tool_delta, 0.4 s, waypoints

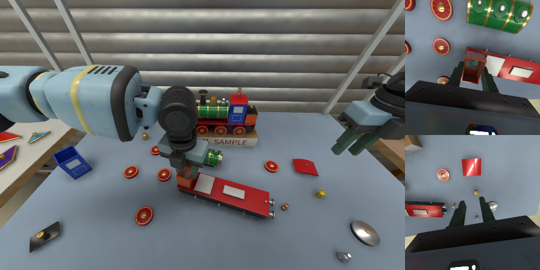R 354 268 234, 0 100 1, 100 0 -4, 32. L -45 360 230, 0 100 0, 95 0 -32, 39. Base. Camera 447, 0 69 73, 100 0 0

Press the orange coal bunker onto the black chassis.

R499500499 L500500508501500500490 B500500500
